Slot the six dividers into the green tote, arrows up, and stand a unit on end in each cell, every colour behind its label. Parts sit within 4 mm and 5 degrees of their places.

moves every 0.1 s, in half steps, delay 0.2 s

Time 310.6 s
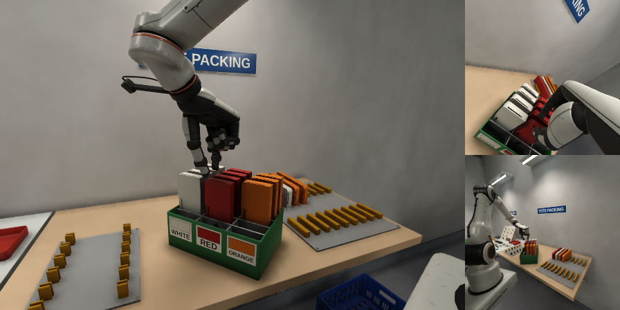C514 R487540386511599500548494588009t521545677i522588678m509562603r486557592l469556583e555438313

R577478560502518502500t501507499i501494499m500500499r500500499l501500500
R584490565502520502500t501513496i502489496m500500496r500501497l500501497
R584498565502520502500t500499500i500501500m500500501r500500501l500500501
R582502565502520500500t499493502i499508502
R582506565502520500500t499492503i498508503m500500503
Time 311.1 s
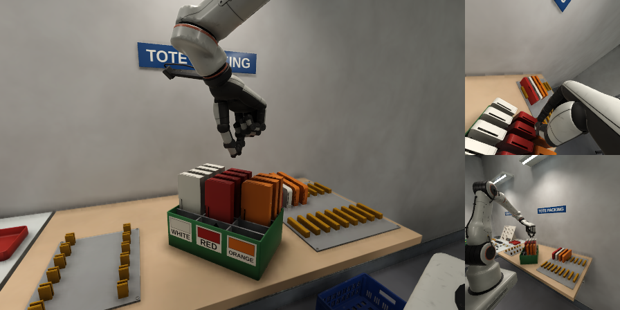C514 R505534400508600499561496579000t522557674i524575675m509562602r486557591l470556582e562435315

R582508565502520500500m500500501
R583508563504520501500
R581508562504520503500
R582508565504520503500
R582512565504520501500
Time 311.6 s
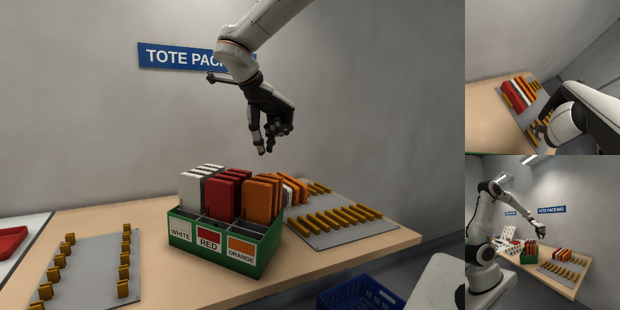C514 R525535417506600499574496567003t521548677i522584678m509562605r486557594l470556585e567436321

R581516562502520500500
R579522562502520500500
R579528562504520501500
R577536560504518501500
R574542557504518501500
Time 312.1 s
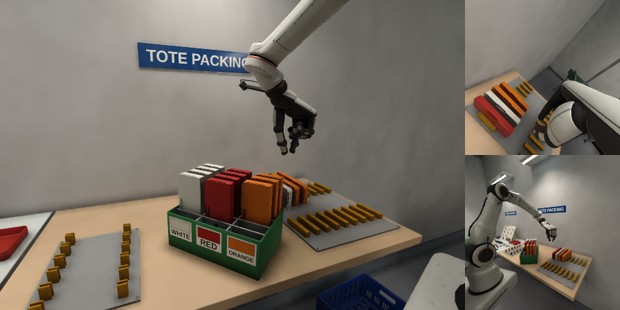C514 R549540436503600498587498550003t521548677i522584678m509562605r486557594l470556585e569439331

R566556552504516501500
R559568546504514501500
R545578534502512500500
R533586524502508500500
R516574513
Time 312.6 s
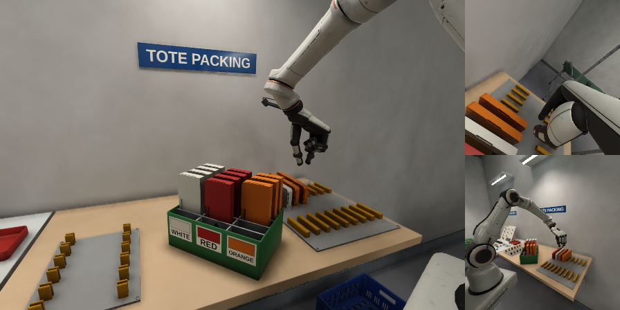C514 R568555451501600499593499536003t521548677i522584678m509562605r486557594l470556585e571446346

R506552503
R500526498
hold
R498498498502502500500
hold
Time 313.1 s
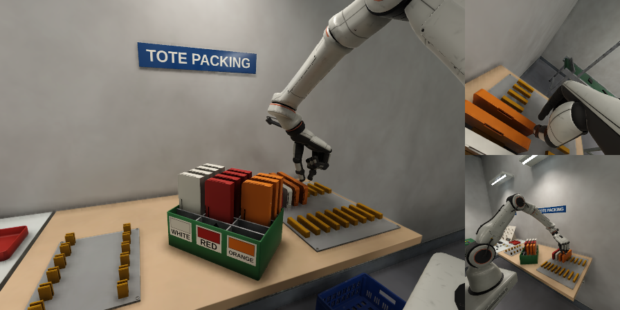C514 R571570454501600500594499534003t521548677i522584678m509562605r486557594l470556585e570453354

hold
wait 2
R498500498
R499500496
R499498496
hold
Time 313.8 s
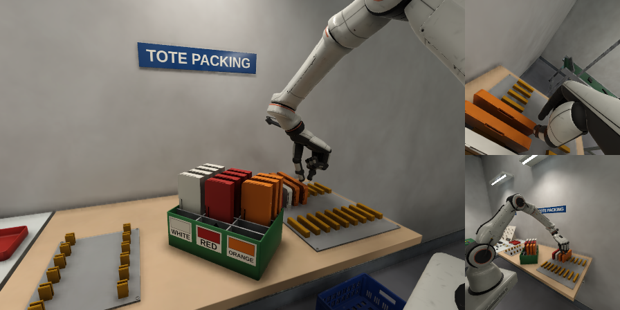C514 R570570454501600500594499533003t521548677i522584678m509562605r486557594l470556585e570453354

hold
hold
R502514498t500496500i499504500
R504528501
R504530501
R502524498
